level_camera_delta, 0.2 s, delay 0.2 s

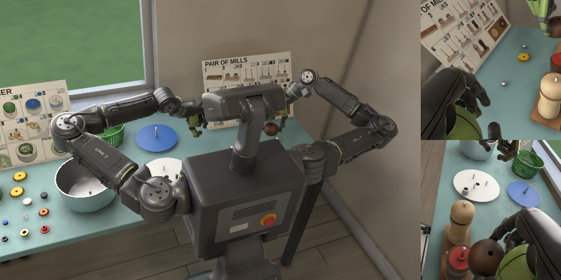R 278 871 1039, -2 95 -31, -100 1 9, 31, tips 15 15 124, 15 76 125, 6 45 62, -10 43 56, -22 42 51. L 27 861 985, 36 92 -16, -41 0 -91, 13, tips 18 -27 107, 17 -67 108, 6 -44 74, -10 -40 66, -22 -39 59. Base. Camera 1079, 4 67 74, 100 -6 0

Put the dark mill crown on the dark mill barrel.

R484502466499490501485t501519497i502482496m500500500r500500500l501499500 L500500500500500500499t499500499i500500500m500500500r500500500l500500500 B500500500
